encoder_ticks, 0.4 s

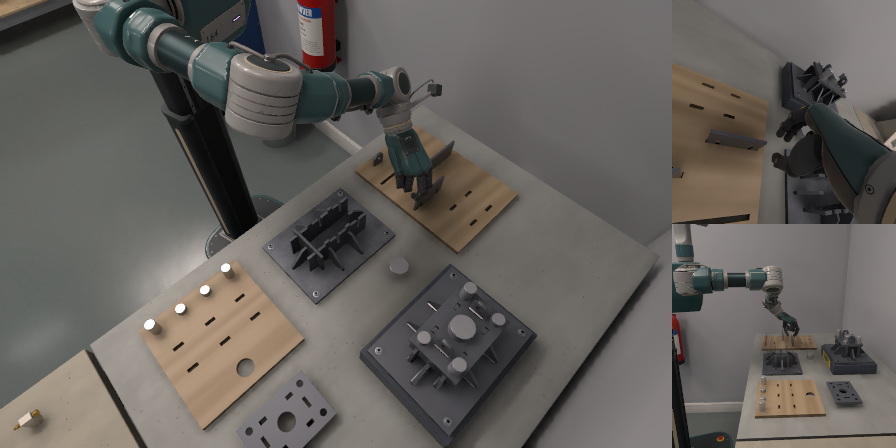R joints 92 8 -118 90 -126 84 -54, 578 27 948, 8 -4 -100, 83 -55 9, 25, tips 15 27 124, 24 67 125, 7 67 125, -10 40 66, -21 39 59. Torso joints 780. Base. Camera 730 -512 1641, -30 44 -84, 85 53 -2
3094,2142,706,3072,613,3002,1436,25,15,27,124,24,67,125,7,67,125,-10,40,66,-21,39,59,780,0,0,2048

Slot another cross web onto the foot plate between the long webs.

3077,2109,699,3003,561,2857,1279,25,14,27,124,24,67,125,6,67,125,-10,40,65,-21,40,59,777,0,0,2048
